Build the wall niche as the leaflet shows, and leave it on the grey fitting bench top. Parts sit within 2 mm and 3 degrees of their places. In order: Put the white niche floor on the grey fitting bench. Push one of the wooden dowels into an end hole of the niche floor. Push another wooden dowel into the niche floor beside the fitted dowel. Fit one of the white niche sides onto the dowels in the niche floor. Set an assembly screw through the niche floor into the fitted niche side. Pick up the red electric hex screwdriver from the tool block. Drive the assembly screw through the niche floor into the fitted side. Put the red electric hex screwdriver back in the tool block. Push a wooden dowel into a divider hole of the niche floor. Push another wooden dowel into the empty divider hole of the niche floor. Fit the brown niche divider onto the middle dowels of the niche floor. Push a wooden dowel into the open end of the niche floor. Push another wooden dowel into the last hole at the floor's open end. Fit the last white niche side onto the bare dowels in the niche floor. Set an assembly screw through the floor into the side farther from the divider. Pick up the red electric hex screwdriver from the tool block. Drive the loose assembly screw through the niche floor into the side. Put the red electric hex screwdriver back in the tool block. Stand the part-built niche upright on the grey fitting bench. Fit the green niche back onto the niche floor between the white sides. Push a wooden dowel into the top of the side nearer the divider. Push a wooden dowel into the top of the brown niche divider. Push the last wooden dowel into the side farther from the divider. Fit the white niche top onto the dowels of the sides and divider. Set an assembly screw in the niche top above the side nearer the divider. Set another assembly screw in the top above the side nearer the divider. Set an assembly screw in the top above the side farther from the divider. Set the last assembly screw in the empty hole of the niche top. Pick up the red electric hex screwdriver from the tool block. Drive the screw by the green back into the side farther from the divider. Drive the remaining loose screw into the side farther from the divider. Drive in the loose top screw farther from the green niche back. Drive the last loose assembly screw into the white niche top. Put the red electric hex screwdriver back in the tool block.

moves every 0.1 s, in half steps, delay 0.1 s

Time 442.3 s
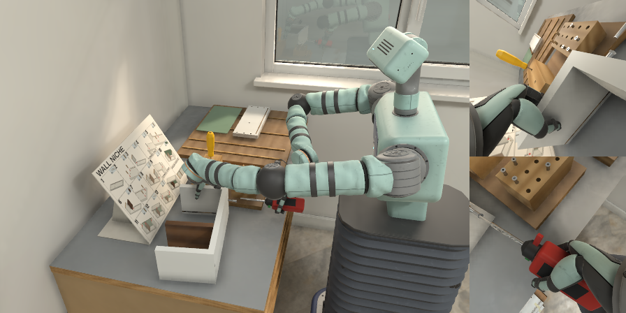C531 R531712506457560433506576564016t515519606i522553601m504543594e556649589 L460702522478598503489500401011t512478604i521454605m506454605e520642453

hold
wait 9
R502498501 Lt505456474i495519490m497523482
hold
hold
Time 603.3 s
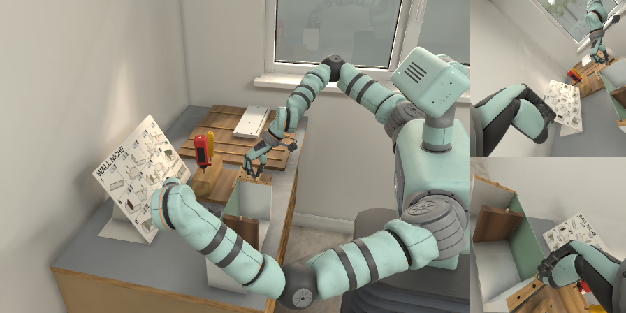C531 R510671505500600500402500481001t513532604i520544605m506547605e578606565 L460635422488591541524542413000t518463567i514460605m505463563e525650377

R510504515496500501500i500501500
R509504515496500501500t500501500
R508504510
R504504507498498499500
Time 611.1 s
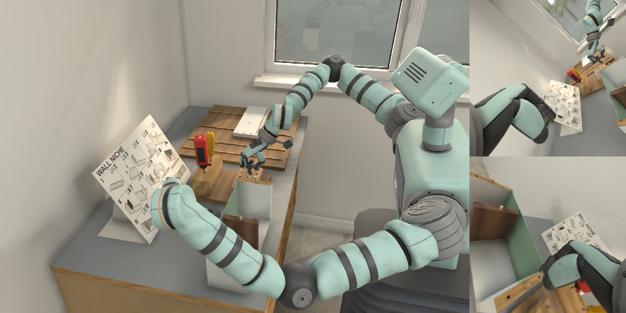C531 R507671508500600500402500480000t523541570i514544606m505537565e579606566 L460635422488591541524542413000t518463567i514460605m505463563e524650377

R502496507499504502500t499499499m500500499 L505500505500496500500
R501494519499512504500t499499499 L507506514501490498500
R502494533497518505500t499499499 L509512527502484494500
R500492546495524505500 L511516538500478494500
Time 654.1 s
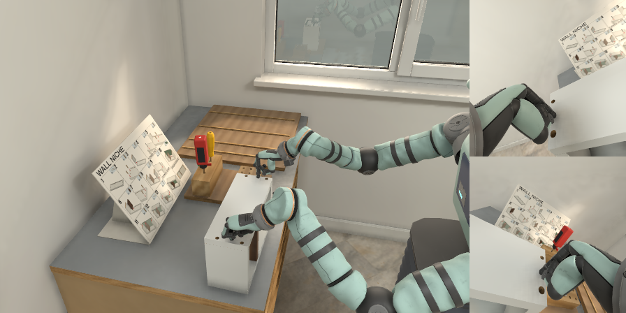C531 R513675508470595494421479557000t518537568i514540604m505537563e604673526 L492675436478595521597521507000t518463568i515459605m505463563e568673380

hold
R498508501 L496518499
R498496501 L496508499
R498480501 L498498499i500502499e497494497
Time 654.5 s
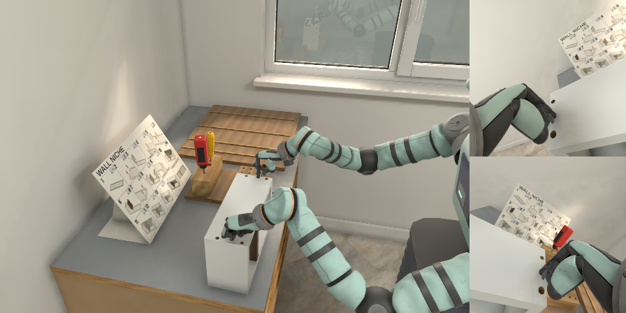C531 R513675508471595494421479558000t518537568i515539604m505537563e604673526 L492675437478595521598521507000t518463568i515461604m505463563e568673380

R500464500 L502488499e495490497
R504458499i500501500 L504472499
R507462498 L506460500i500499501
R506476500i500501500 L506464500
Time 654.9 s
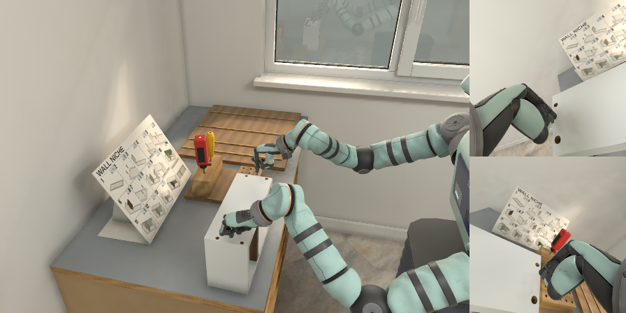C531 R512669509471596494421480558000t518537568i515538604m505537563e602671525 L491671436479596520598520507000t518463568i515462604m505463563e567671380

Ri500501500 L504472499i500498501
R500498500i500501500 L502484501
Ri500501500 Li500499500
Ri499500500 Li500499500
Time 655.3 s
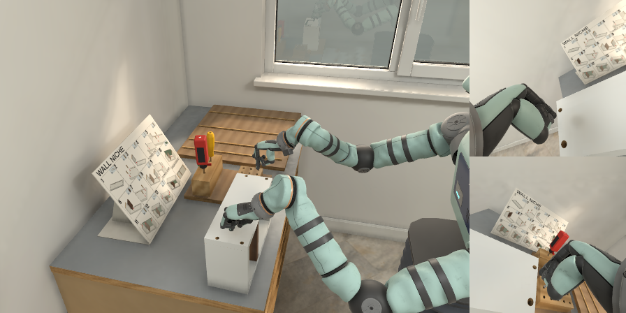C531 R512667509471596494421480558000t518537568i515538604m505537563e601670524 L492667437479596520598520507000t518463568i515460605m505463563e566668381

Ri499500500
Ri500501501 L502498499i499500500
Ri500502501 Li499500500
R504500501
hold
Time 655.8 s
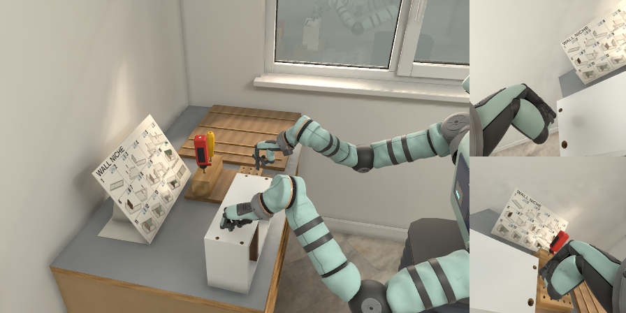C531 R512667509471596494421480558000t518537568i515539604m505537563e601670524 L491667436479596520598520507000t518463568i514460604m505463563e566668381

R504500501
hold
Li500501500
hold
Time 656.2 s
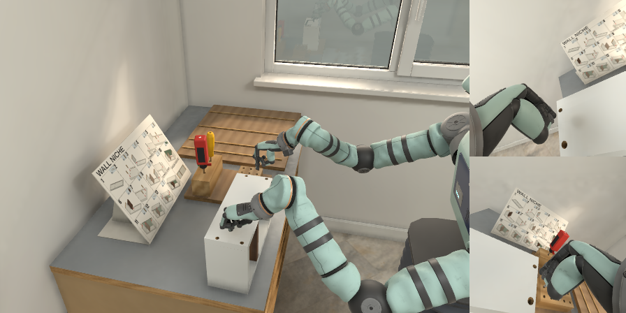C531 R512667509471596494421480558000t518537568i515540605m505537563e601670524 L491667436479596520598520507000t518463568i514460604m505463563e566668381

Rt500500502i499503501 Li500499500
Rt499498514i499515503m500500509 Li500499500
Rt497484532i501528504m499510528 Li500499500
Rt496464534i504539500m499535539
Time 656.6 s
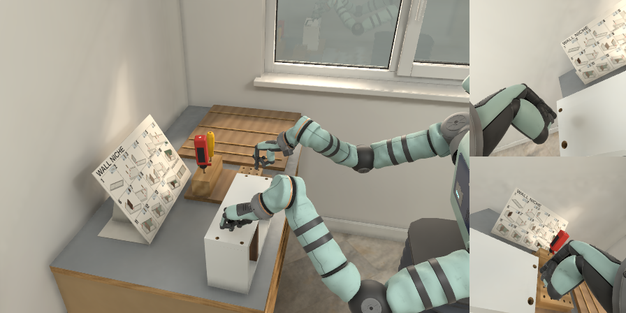C531 R512667509471596494421480558000t517537576i514547607m505536568e601670524 L491667436479596520598520507000t518463568i515462604m505463563e566668381

Rt496456522i504534498m500547533 Li500499501
Ri505525495m501539516
Rt499482499m501525503
Rt500493498i502507498 Li499498501
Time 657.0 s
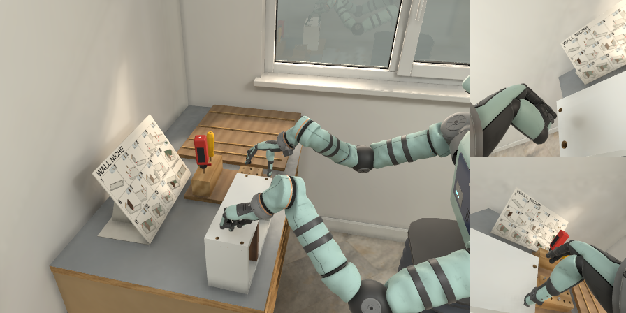C531 R512667509471596494421480558076t513494605i519584606m505581606e601670524 L491667436479596520598520507000t518463568i515461604m505463563e566668381

hold
hold
Lt500499507i499493502m500500503
Lt498507524i500476504m500496518
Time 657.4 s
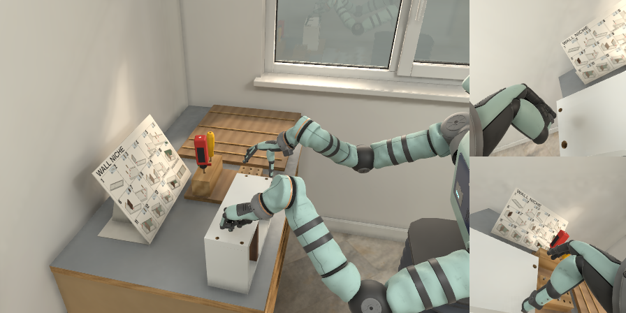C531 R512667509471596494421480558081t513490603i520589604m505589606e601670524 L491667436479596520598520507000t518463568i514460605m505463563e566668381

Lt496527535i501462502m499479535
Lt496543529i505462499m499459537
Lt497539514i505471496m499458524
Lt498526501i505484496m502465508
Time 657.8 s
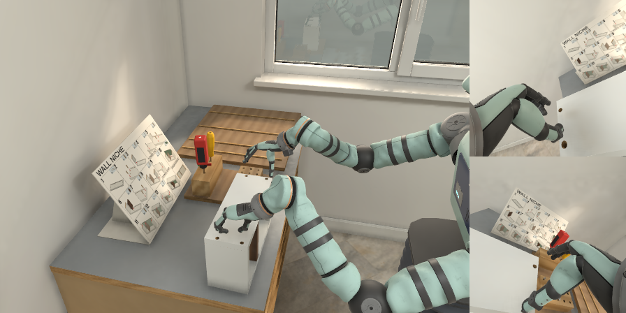C531 R512667509471596494421480558081t513490603i520589604m505589606e601670525 L491667436479596520598520507051t514493605i516422607m503437602e566668381

Lm502481501
hold
hold
hold
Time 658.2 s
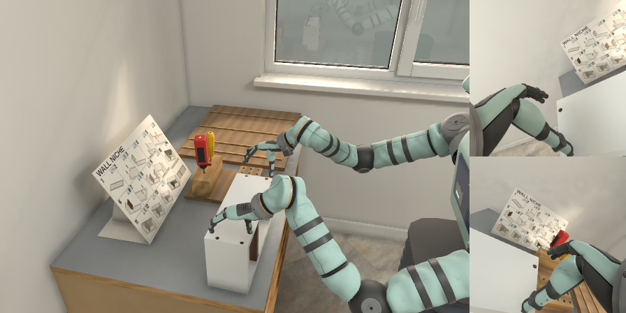C531 R512667509471596494421480558081t513490603i520589604m505589606e601670525 L491667436479596520598520507081t512510603i520411604m505411606e566668381

R510496509501494496500t500508502i500497501m501498500 L506492479
R518496517503486495500t500513501i500492501m501492499 L507486456
R524496525506480493500t500516501i500488501m500489500 L510482437
R531498533506474491500t500512500i500488500m500489500 L514480425
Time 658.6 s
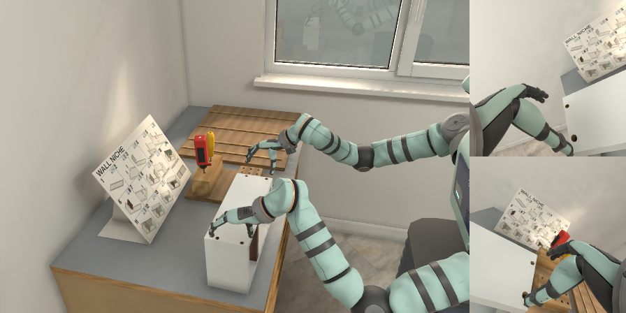C531 R515667511474596494416481551072t513499605i520583606m506584605e603670527 L492665430479596520598520507081t512510603i520411604m505411606e566669378

R533498538507470489500t499511500i500490500m500488500 L518482422499510502500
R535496540507468489500t499513500i500489500m500488500 L525484430497518503500
R537498541507468487500t500513500i500489500m500488500 L528490447497524503500
R537498541507470487500t500512500i500489500m500488500 L530496466497528503500
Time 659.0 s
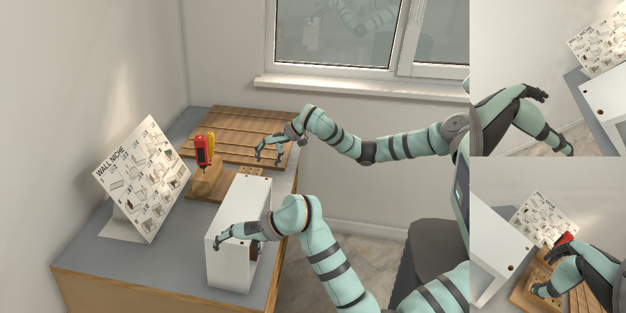C531 R522667520484598494405486529043t512514605i520569606m505570605e608671536 L496662414479595521598522498081t512510603i520411604m505410606e570671365

R535500540507470487500t500503500i500488500m500488500 L529500477495528503500
R535502540505468487500t500503500i500494500m500494500 L528502480495528503500
R533520540505470489500t500500499m500497500 L528500479497528503500
R530542535507472489500t500505499i500498499m500498499 L528498479497528503500
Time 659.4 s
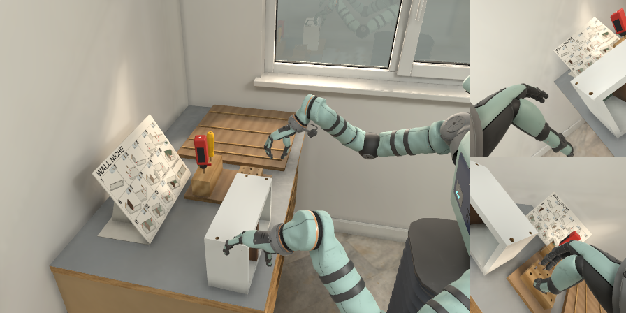C531 R530669529494600497400494505025t513520605i520558606m505558606e613669544 L503663409481596523594524476081t512510603i520411604m505410606e575673355

R521568522506480491500t500501500i500498500m500498500 L528500479497528503500
R512588509503488495500t500502500i500498500m500498500 L528500479497530503500
R506588502501494498500t501505499i500496499m500497499 L528500479495530503500
R502576501500498500500t500501500i500499500m500499500 L528500479495528503500
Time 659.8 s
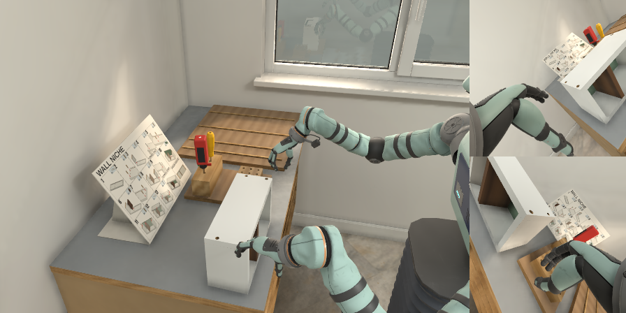C531 R534686533500600500400500491020t513523604i520556605m505556605e620675546 L509663404484596524585526455081t512510603i520411604m505410606e580674348

R502556501500498500500t500499500 L528500479497528503500
R502534501 L528500479497528503500
R502516499i500501500 L530500479497528505500
L530500479497528505500
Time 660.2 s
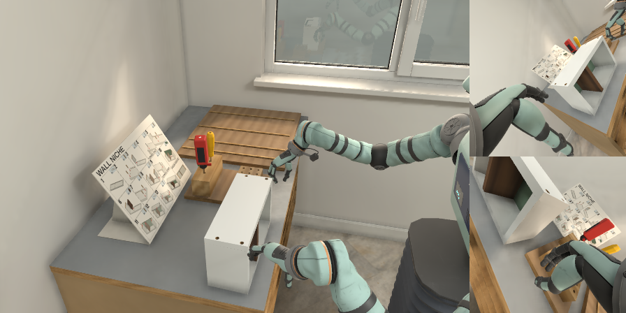C531 R533697534500600500400500490019t513523604i520555605m505555605e624680544 L515664399486596525572527437081t512510603i520411604m505410606e584674342

L528500479497530503500
L528500480495530503500
L528500480495528503500
L528500480497528503500
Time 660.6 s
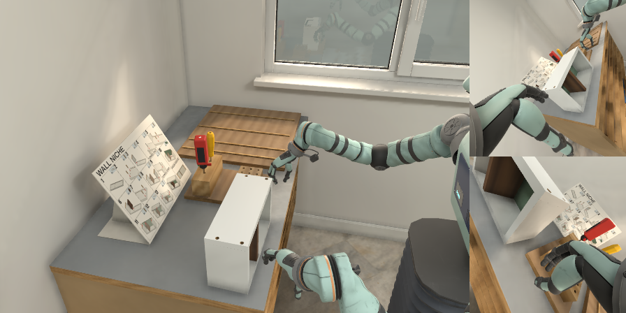C531 R533697533500600500400500490020t513523604i520556605m505555605e624681544 L521665395488596525555527421081t512510603i520411604m505410606e587674337

L528500480497526503500e506498493
L525498482495524503500e503498495
R502498501 L520498487498520501500e502494494
L513498491498514501500
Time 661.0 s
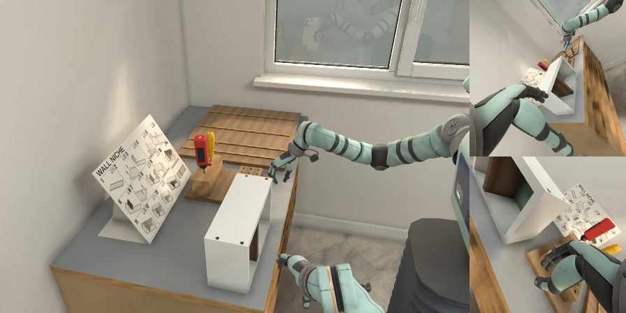C531 R533697533500600500400500490020t513523604i520556605m505555605e624681544 L526665390490596525538527411081t512510603i520411604m505410606e590673335

L507498496
hold
hold
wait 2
R502496501 L503498503
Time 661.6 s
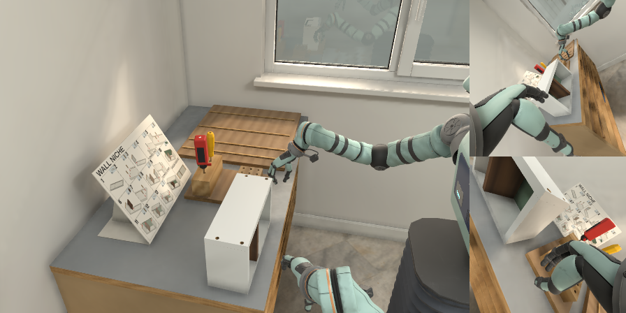C531 R533698533500600500400500490020t513523604i520556605m505555605e624681543 L527665389491597524534526410081t512510603i520411604m505410606e590672334

hold
R502496501
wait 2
B501500500
B508500500
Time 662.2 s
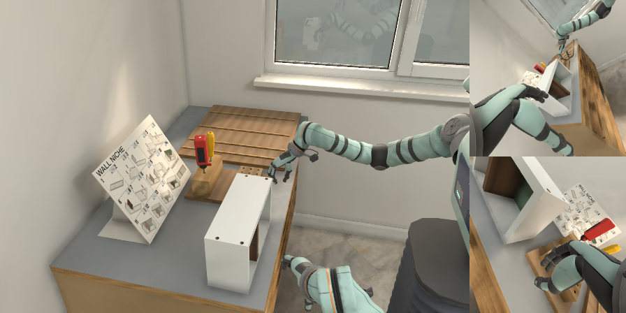C531 R533697533500600500400500490020t513523604i520556605m505555605e624681544 L528666390491597524534526410081t512510603i520411604m505410606e590672334

L501496502 B522501500
B535502500
R489506503 B545503500
R491504504501500498500 B549503500
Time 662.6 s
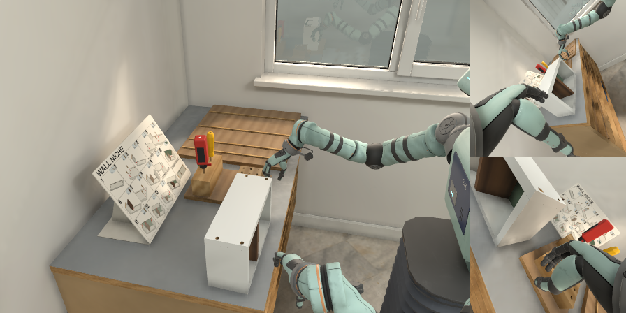C531 R526696535499600500400499490020t513523604i520556605m505555605e615680545 L521665391490597524534526410081t512510603i520411604m505410606e581672336

B547503500
B540502500
B528501500
B512501500
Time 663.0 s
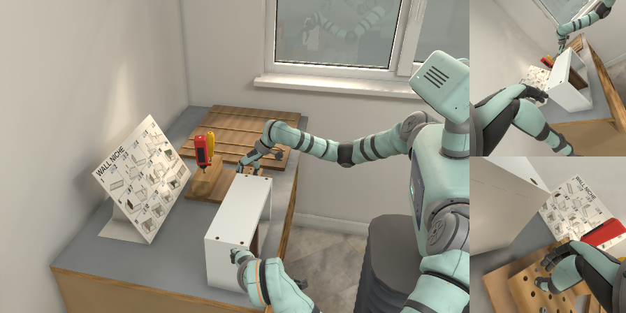C531 R503698539501600500400501490020t513523604i520556605m505555605e596680549 L497666396491597524534526410081t512510603i520411604m505410606e562672339

hold
hold
hold
hold
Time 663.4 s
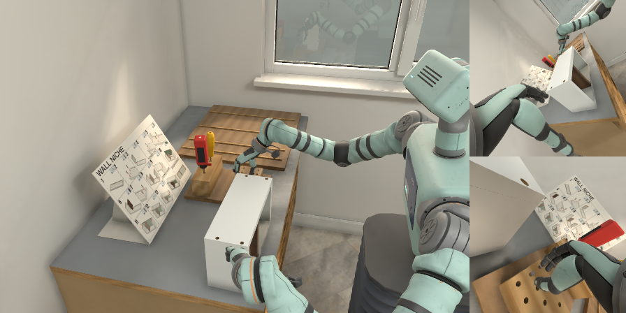C531 R503696539499600500400499490020t513523604i520556605m505555605e593681550 L497665396490597524534526410081t512510603i520411604m505410606e559672339

hold
hold
hold
hold
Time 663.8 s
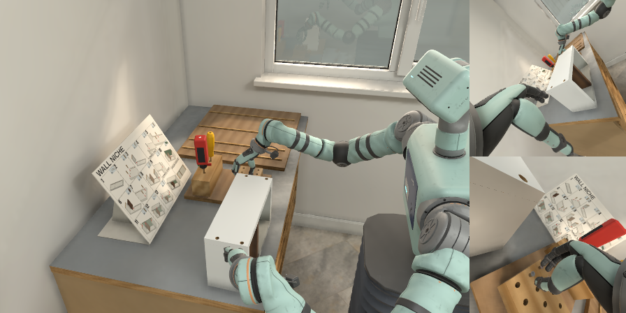C531 R501698540500600500400500490020t513523604i520556605m505555605e592680550 L495666396491597524534526410081t512510603i520411604m505410606e558672340

R504496499
hold
R498498499
R499498498
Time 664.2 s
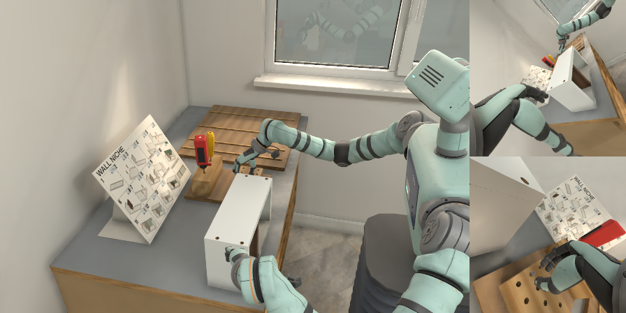C531 R502697540500600500400500490020t513523604i520556605m505555605e593680550 L496665396491597524534526410081t512510603i520411604m505410606e559672340

R501496496
hold
hold
hold
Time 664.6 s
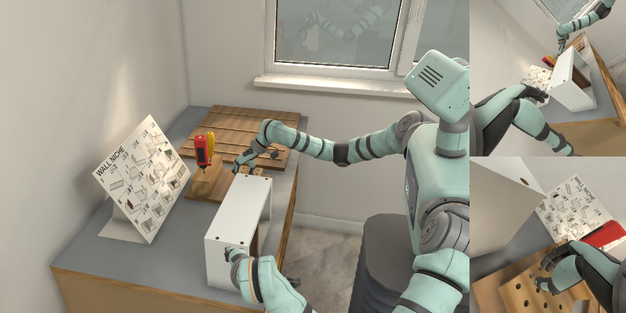C531 R501697539500600500400500490020t513523604i520556605m505555605e592680549 L496665396491597524534526410081t512510603i520411604m505410606e559672340

hold
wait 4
R502508501
R502518501
R502522499
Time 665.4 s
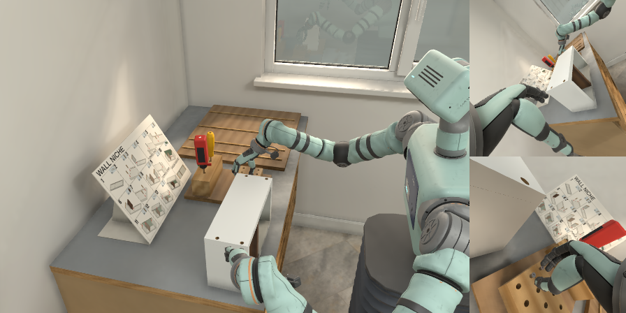C531 R501698539500600500400500490020t513523604i520556605m505555605e592681549 L496665396491597524534526410081t512510603i520411604m505410606e559672340

R501522498
R502520501
R502514501
R502506501
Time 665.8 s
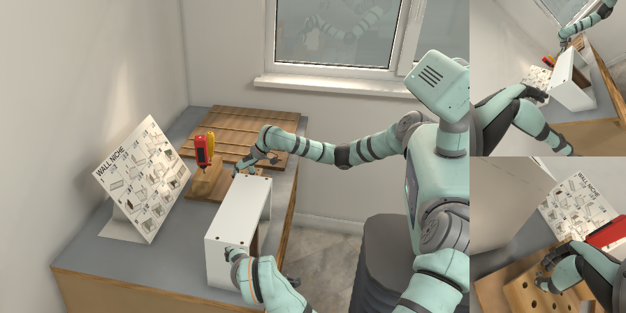C531 R501703539500600500400500490020t513523604i520556605m505555605e594683548 L496665396491597524534526410081t512510603i520411604m505410606e559672340

Rm500501500
R502500501
hold
Rt500502500i500497500m500499500
Rt500504501i500495500m500497501
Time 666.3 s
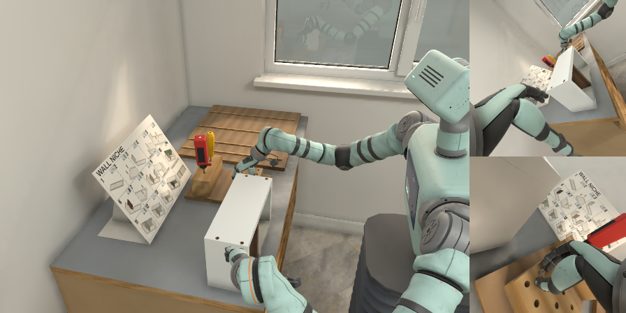C531 R501705539500600500400500490019t513523604i520556605m505554605e594683548 L496665396491597524534526410081t512510603i520411604m505410606e558672340

Ri500495500m500497501
Rt500504500i500495500m500496501
Rt500506500i500495500m500495500
Rt500505498i500498499m500498499
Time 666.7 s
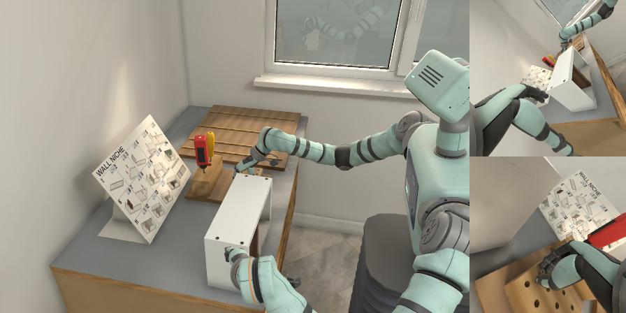C531 R501705539500600500400500490010t513527605i520550605m505550605e594683548 L496665396491597524534526410081t512510603i520411604m505410606e558672340

Rt501508498i499497499m500497499
Rt501510497i499495498m500496498
hold
hold
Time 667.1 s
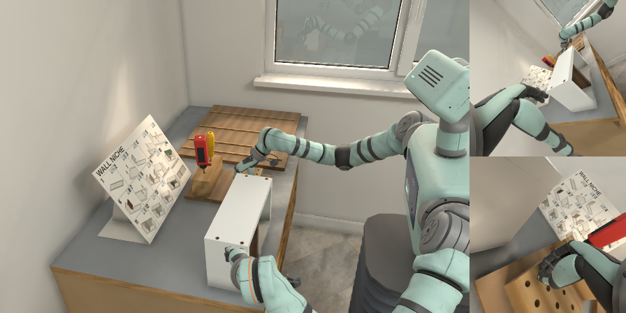C531 R501705539500600500400500490001t513533604i520547605m505546604e594683548 L496665396491597524534526410081t512510603i520411604m505410606e558672340

hold
Rt500505498
Ri499496499
hold
